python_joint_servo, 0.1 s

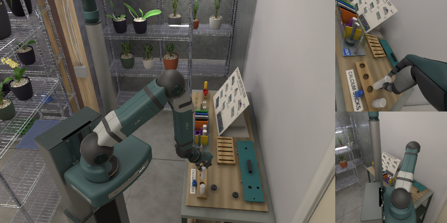R joints -64 52 125 -36 0, 248 425 163, 1 2 -100, 43 90 2, 10, tips 15 29 124, 15 64 126, 6 44 66. Torso joints 880. Base. Camera 678 -343 1236, -50 59 -63, 78 63 -3
arm.servo_j([-1.122, 0.913, 2.182, -0.624, -0.001])
arm.gripper.move(0.010)
arm.move_thumb(0.015, 0.029, 0.124)
arm.move_index(0.015, 0.064, 0.126)
arm.move_middle(0.006, 0.044, 0.066)
torso.move(0.880)
base.move(0.000, 0.000, 0.000)

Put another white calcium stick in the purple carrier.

arm.servo_j([-1.144, 0.761, 2.227, -0.516, 0.000])
arm.gripper.move(0.000)
arm.move_thumb(0.015, 0.035, 0.123)
arm.move_index(0.015, 0.059, 0.124)
